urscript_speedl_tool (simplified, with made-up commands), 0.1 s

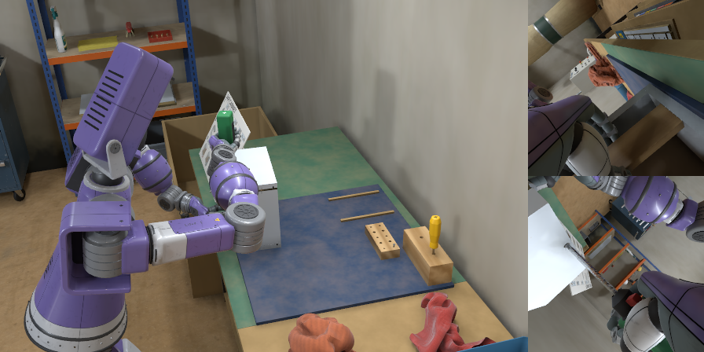R -130 790 1654, 58 -6 81, -79 19 58, 0, tips 12 45 119, 21 50 120, 2 50 123, -12 51 120. L -165 1039 1618, 99 -1 14, -14 -9 99, 33, tips 14 -20 125, 19 -69 125, 3 -68 124, -14 -67 121. Base. Camera 1999, -3 49 87, 100 6 0

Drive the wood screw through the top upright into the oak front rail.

right: speedl(in_tool([0.000, 0.000, 0.000, 0.00, 0.00, 0.00]), a=5)
right: rq_move(255)
right: set_thumb([0.000, 0.000, 0.000])
right: set_index([0.000, 0.000, 0.000])
right: set_middle([0.000, 0.000, 0.000])
right: set_ring([0.000, 0.000, 0.000])
left: speedl(in_tool([0.000, 0.000, 0.000, 0.00, 0.00, 0.00]), a=5)
left: rq_move(206)
left: set_thumb([0.000, 0.000, 0.000])
left: set_index([0.000, 0.000, 0.000])
left: set_middle([0.000, 0.000, 0.000])
left: set_ring([0.000, 0.000, 0.000])
set_base([0.000, 0.000, 0.00])
